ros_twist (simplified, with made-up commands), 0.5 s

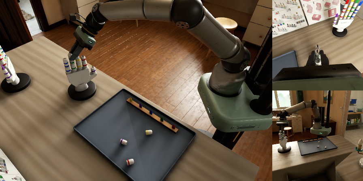R 745 -67 220, 63 30 -71, 43 -90 0, 18. Base. Camera 531 684 743, -6 -70 -71, -100 8 1

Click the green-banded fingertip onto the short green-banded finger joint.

twist: {linear: {x: 0.006, y: 0.003, z: -0.032}, angular: {x: 0.00, y: 0.00, z: 0.00}}
gripper: {position: 0.000}
cmd_vel: {linear: {x: 0.000, y: 0.000}, angular: {z: 0.000}}
